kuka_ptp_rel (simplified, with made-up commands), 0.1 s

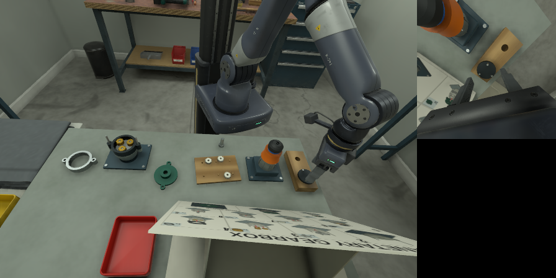R joints -6 31 91 0 58 151, 487 49 80, 0 0 -100, -57 82 0, 64. Torso joints 482. Base. Camera 639 -370 522, -60 29 -75, 36 93 7

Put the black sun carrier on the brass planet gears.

PTP_REL {A1 -0.08, A2 0.09, A3 0.10, A4 0.00, A5 -0.21, A6 0.07}
